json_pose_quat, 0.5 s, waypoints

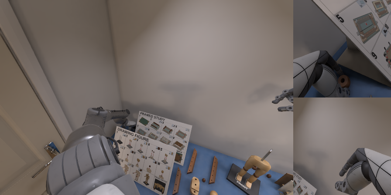R 701 65 599, -16 57 -81, 66 67 34, 7, tips 16 34 135, 17 67 135, 7 47 80, -11 44 71. L 421 728 17, -1 -16 -99, -100 5 1, 18, tips 14 -25 134, 16 -73 136, 7 -47 80, -11 -44 71. Base. Head 55 30. Camera 108 77 823, 49 71 -50, 82 -57 0
{"right": {"position": [0.701, 0.065, 0.599], "rotation": [0.182, -0.320, -0.895, -0.253], "gripper": 0.007, "thumb": [0.016, 0.034, 0.135], "index": [0.017, 0.067, 0.135], "middle": [0.007, 0.047, 0.080], "ring": [-0.011, 0.044, 0.071]}, "left": {"position": [0.421, 0.728, 0.017], "rotation": [0.060, 0.686, -0.724, 0.053], "gripper": 0.018, "thumb": [0.014, -0.025, 0.134], "index": [0.016, -0.073, 0.136], "middle": [0.007, -0.047, 0.080], "ring": [-0.011, -0.044, 0.071]}, "base": [0.000, 0.000, 0.000], "head": [0.959, 0.525]}

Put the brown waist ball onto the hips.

{"left": {"position": [0.421, 0.730, 0.034], "gripper": 0.002, "thumb": [0.015, -0.039, 0.131], "index": [0.018, -0.060, 0.132], "middle": [0.007, -0.047, 0.074], "ring": [-0.011, -0.044, 0.066]}, "head": [0.957, 0.526]}
